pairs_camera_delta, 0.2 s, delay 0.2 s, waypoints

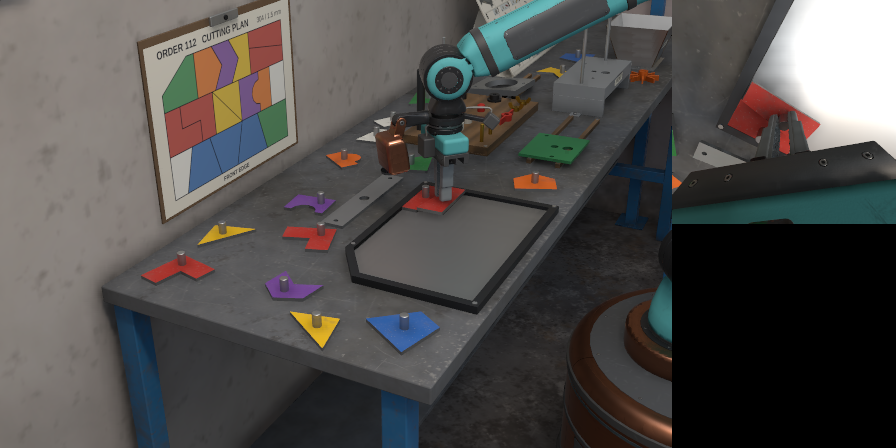R 196 -59 1586, 4 90 44, 29 41 -87, 13. Base. Camera 1465, -4 -90 -44

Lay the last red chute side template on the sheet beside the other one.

position x=+0 y=+5 z=+5 grip=-13 | base forward=+0 left=+0 turn_left=+0.0
